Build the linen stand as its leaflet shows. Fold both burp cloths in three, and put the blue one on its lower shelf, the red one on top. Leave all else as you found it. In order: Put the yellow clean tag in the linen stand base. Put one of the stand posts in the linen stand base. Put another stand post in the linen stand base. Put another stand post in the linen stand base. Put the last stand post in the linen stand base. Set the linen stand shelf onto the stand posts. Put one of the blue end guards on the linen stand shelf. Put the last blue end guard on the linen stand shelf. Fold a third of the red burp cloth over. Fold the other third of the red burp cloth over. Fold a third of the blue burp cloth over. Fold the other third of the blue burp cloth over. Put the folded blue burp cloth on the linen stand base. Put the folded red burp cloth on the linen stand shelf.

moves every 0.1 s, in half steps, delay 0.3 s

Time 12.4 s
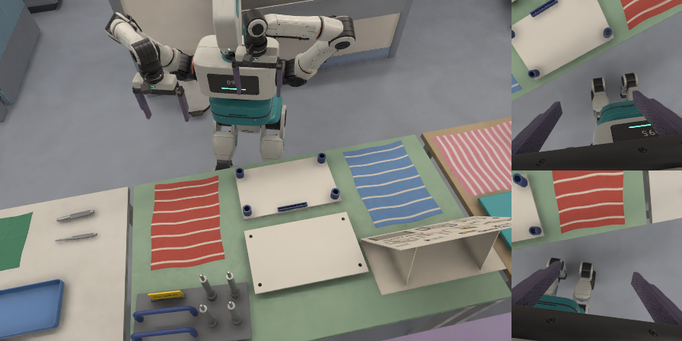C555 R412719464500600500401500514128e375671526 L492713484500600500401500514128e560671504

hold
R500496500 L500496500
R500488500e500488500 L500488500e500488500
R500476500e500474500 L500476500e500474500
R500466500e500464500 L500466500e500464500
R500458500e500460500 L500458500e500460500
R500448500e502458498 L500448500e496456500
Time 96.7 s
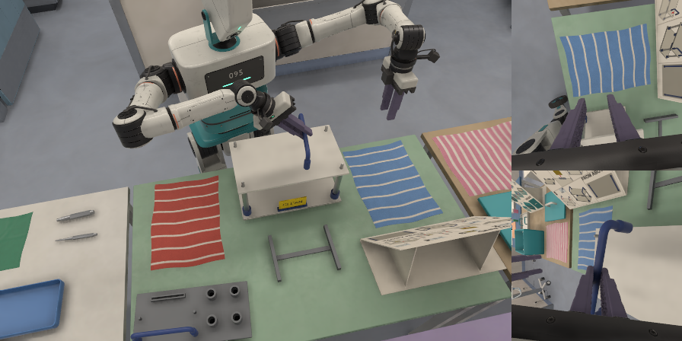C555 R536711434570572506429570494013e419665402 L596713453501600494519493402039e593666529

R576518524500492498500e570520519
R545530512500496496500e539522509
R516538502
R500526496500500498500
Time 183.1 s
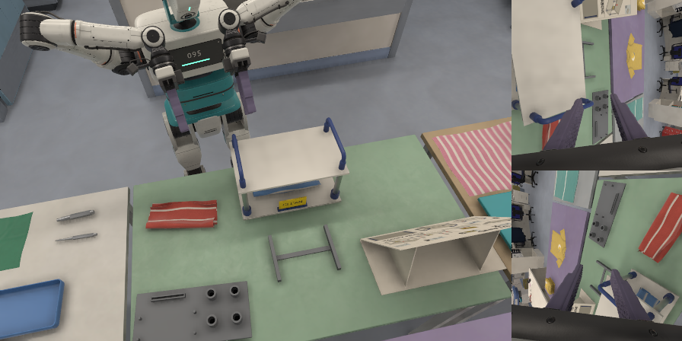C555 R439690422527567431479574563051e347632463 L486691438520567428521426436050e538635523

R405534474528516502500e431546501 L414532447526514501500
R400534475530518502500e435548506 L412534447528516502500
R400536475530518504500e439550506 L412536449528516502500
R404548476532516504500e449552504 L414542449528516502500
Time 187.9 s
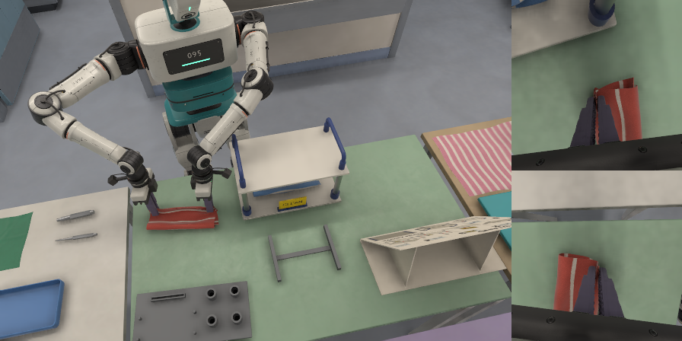C555 R392783406504599486498514599007e328684445 L443783408498599485503485401005e492690470

R500466466492500501500 L501464464492500501500
R501482480 L501482478
R501494494
L500500500
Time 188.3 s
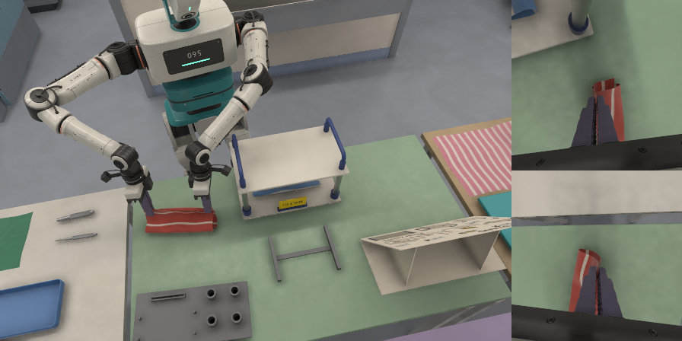C555 R392772399504598480498520598005e327681446 L443773400497598480503480402003e491686470

hold
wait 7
Re496514501
Re489528505
Re489532505
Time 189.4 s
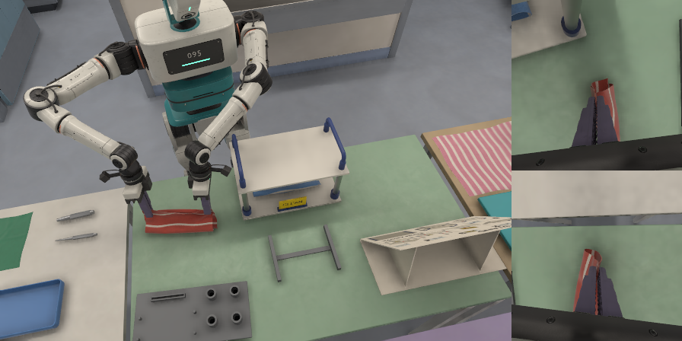C555 R392772398504598479498521598005e328681446 L443772399497598479503479402003e491685470

Re491526505
R498486498496500500500 L500486498498500500500
R498458498494498499500 L500458496494500499500
R500428496492498499500 L500428496490500501500
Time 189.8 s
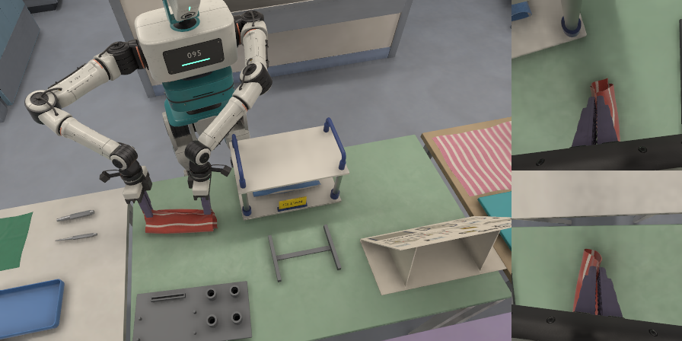C555 R392772398504598479498521598005e326687447 L443772399497598479503479402003e491685470

R502408496490500501500 L502408496490500501500
R504398497488500500500 L504396497490500499500
R506394499490500501500 L508392499490500499500
R510392503492500501500 L512392503492500499500
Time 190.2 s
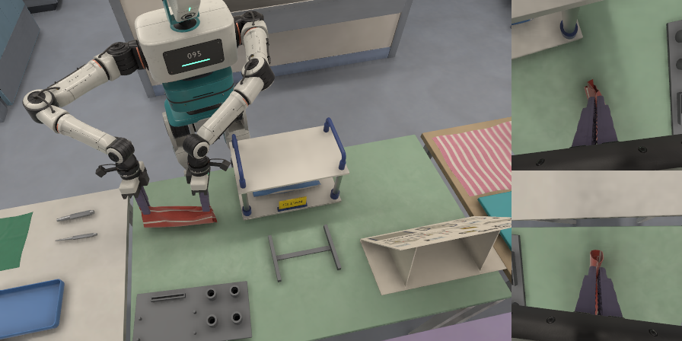C555 R392760397505597474497526597005e323683449 L443760398497596474503474404003e495676471

R513392506492500501500 L513392506492500501500
R515392506492500501500 L515392506492500501500e517438524
R513392506492500501500 L513392506492500499500
R515392506492500501500e518452498 L515394506492500499500
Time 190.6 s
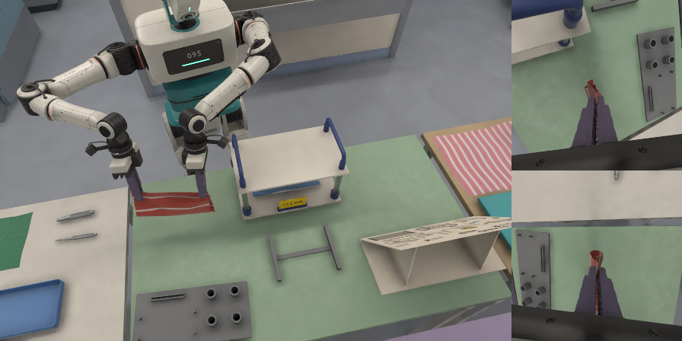C555 R394736397505594467497533594005e323677451 L445736399497594467503467406003e500662476

R519394506492500499500e522448499 L521394507492500499500
R533400508492500499500e533448494 L535398510492498499500
R551410510492498501500 L551408514494498499500
R573426513492496501500 L572428517494498499500
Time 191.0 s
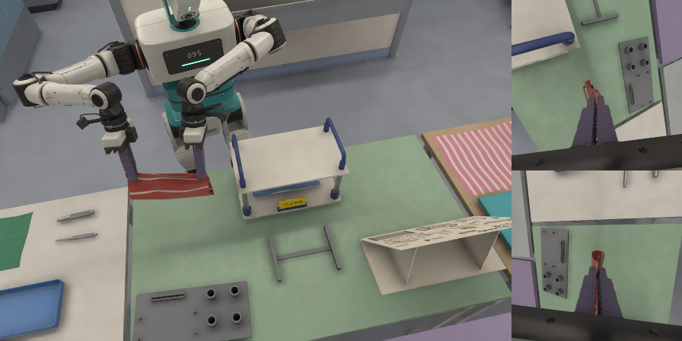C555 R397712399505592461497539592005e326667450 L449712400497592461503461408003e503650482

R591448513494496499500 L590450521494496499500
R601470515496496500500 L602472525496494500500
R605486515496494500500 L606486525498494500500
R607496515496494500500e584470486 L608496526498494500500
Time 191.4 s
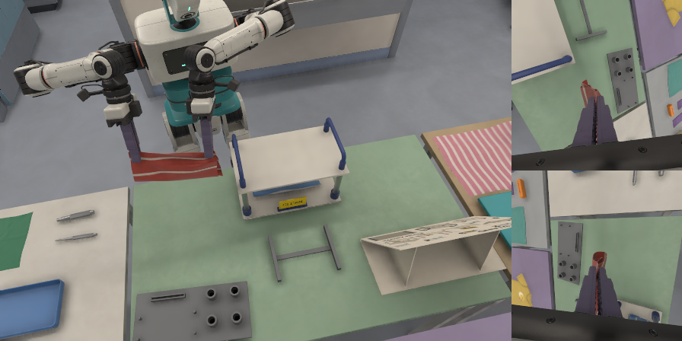C555 R410694402506590456495544590005e340656446 L462694404498590456504456410003e515644491

R609500518496494498500 L608500526498494500500
R609498518496494498500 L607500528498494498500e564510552
R609500516496494500500 L607500528498494498500e558510554
R607500515496494500500 L608500526498494500500e554516553
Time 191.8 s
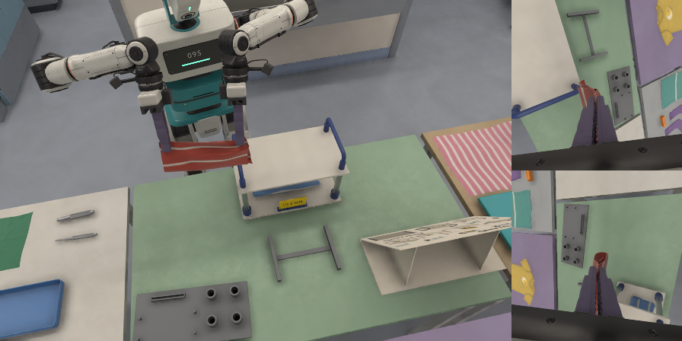C555 R434691405507589455492546589005e359650443 L485691410500588453508453412003e532645502

R607500515496494498500 L608500526498494500500
R609500516496494498500 L608498526498494500500
R609500516496494500500 L608498526498494498500
R603510513494494499500 L604510525498494498500
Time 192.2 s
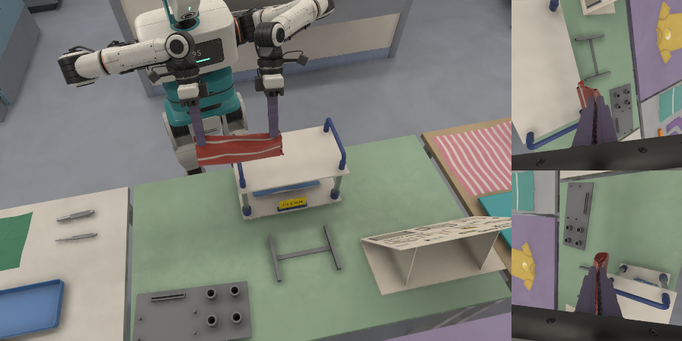C555 R458691410509588453489547587005e381647444 L509691416502587452511452413003e545649514

R595528510494494497500 L594530522496494500500
R574552503492494497500 L573554513494496499500
R547576498490496497500 L546576504492498497500e526536534
R525590497488498497500e510542481 L524588499490498497500
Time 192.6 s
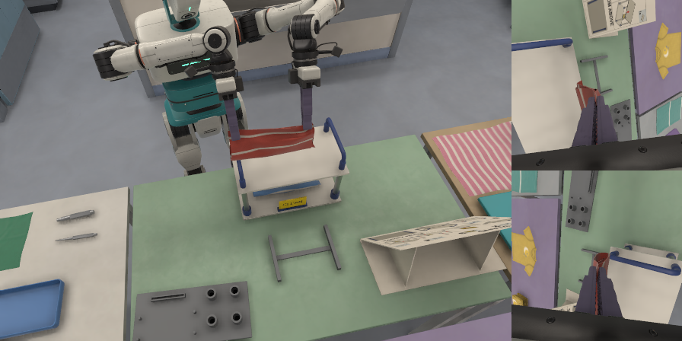C555 R481692414511587452485550586005e402649449 L532692422504587450514450415003e554657525

R510592501486500496500 L512588503486498496500
R504584513480500496500 L506582515478500497500
R499572526472500497500 L501572526470500496500
R493562537468500496500 L496562536468500494500
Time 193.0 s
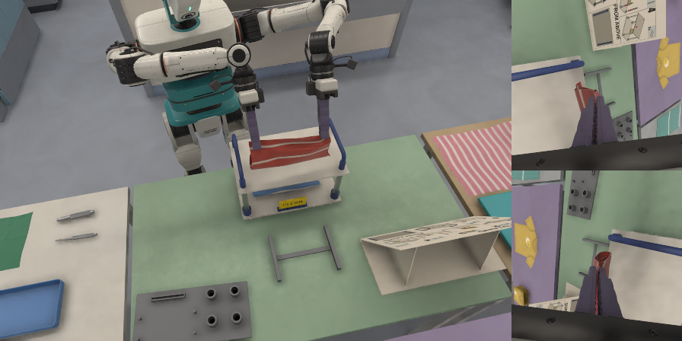C555 R491709414514583445485556581005e407657447 L542709423507583445515444418003e559666533

R491554541472500495500 L491552541472500495500
R491544541478500495500 L491544543478500497500
R491536543482500498500 L493534543482500498500
R491530543488500499500 L493528543486500498500
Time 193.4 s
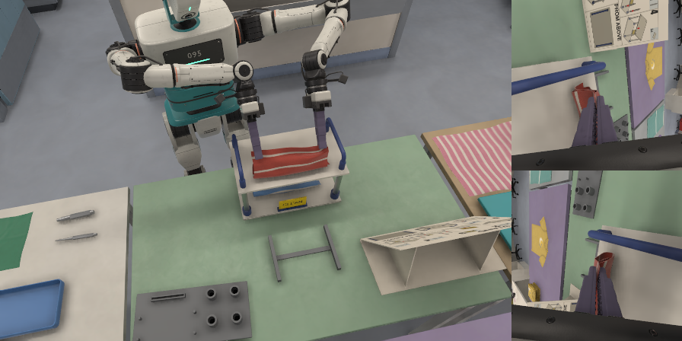C555 R491725420517569429487573568005e410660447 L541725429510569428512428432003e564679549

R491524543490502499500 L493524541490500499500
R494516532492502499528 L494518532494500497529
R498508514 L498508514496500500500
hold
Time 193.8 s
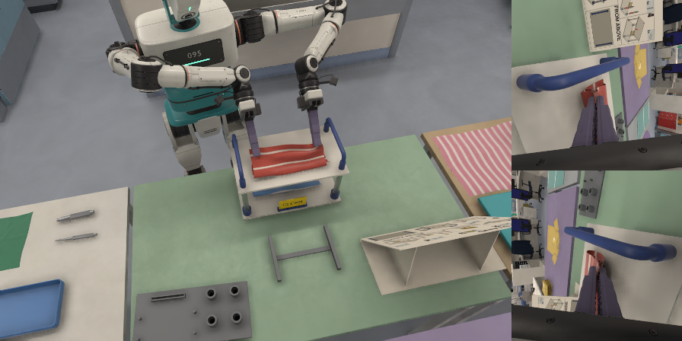C555 R488732430519559422489580558005e416662451 L539732439511559420511419442003e563687562

hold
L500500500
hold
hold
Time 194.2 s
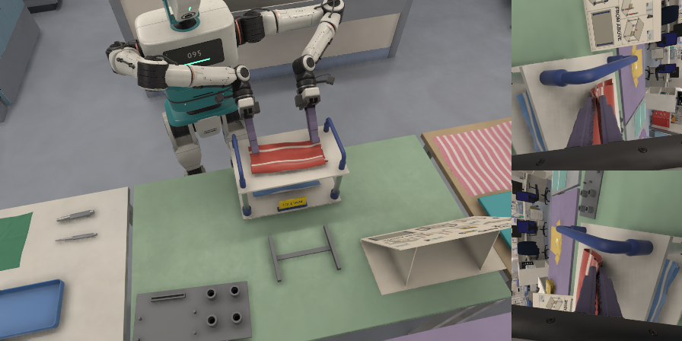C555 R488734433519557420490582556009e418662452 L539734442511557419511418444032e563688565

hold
R499494510502500500500 L499496510502500500500
R495486528504500500500 L497488528504500500500
R493476541508500503528 L493474539508500501528
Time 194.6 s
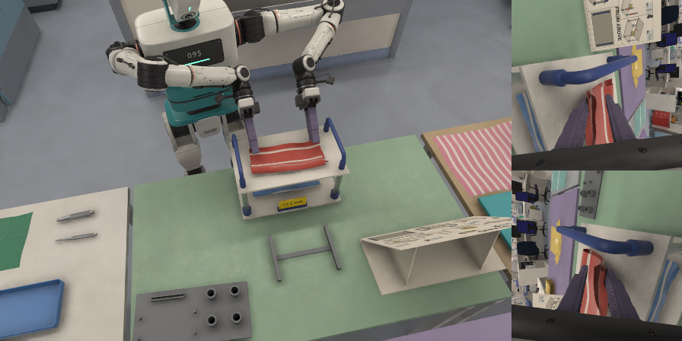C555 R488734433519557420490582556033e418662452 L539734442511557419511418444032e563688565

R492466547512500503500 L492464545514500502500
R493456539520500502500 L495456540520500502500
R495446528526500505500 L497446528526500503500
R496440518530500506500 L496440520532500506500
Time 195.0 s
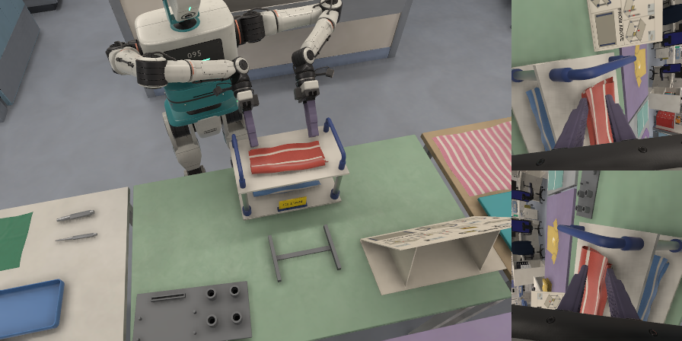C555 R487729441518562424488578561033e417659452 L537729450511562422512422439038e561690571

R496438516532500506500 L496438516533500506500
R498438516532500506500 L496438514532500506500e506440440
R498440516532500506500 L496438514532500506500
R498446514528500505500 L498444514528500503500
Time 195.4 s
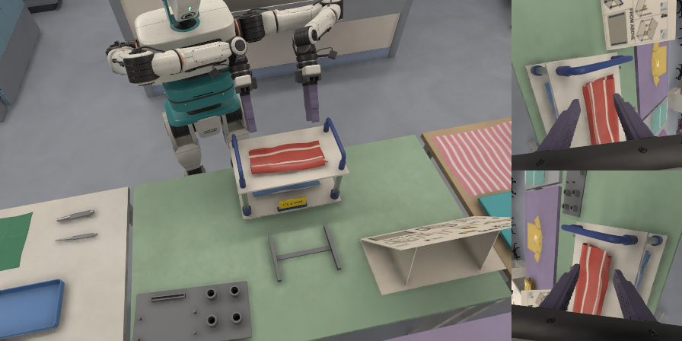C555 R485716446515578439485563577061e410654450 L537716455508578438514437423060e563684563

R497458510522500503500 L497456510522500503500
R499472506514500502500 L499470506514500502500
L500488502
L500498500502500500500
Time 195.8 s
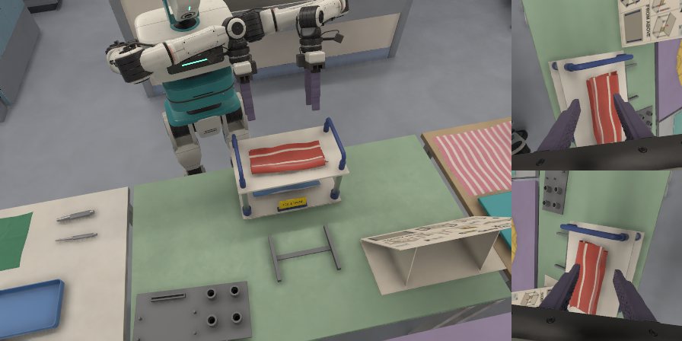C555 R485704449512590457483544588061e408652450 L536704458504589455516455412060e563672552

hold
R500500500
hold
hold
